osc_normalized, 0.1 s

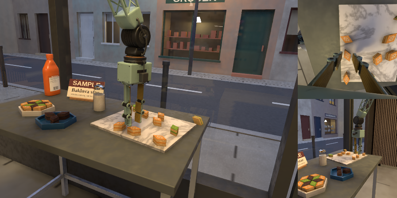R 690 -199 86, 0 0 -100, 95 -30 0, 45. Base. Camera -41 -590 420, 88 39 -28, 42 -91 5

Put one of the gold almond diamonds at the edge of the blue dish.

[-0.001, 0.000, -0.047, 0.000, 0.000, 0.000, 0.48, 0.000, 0.000, 0.000]
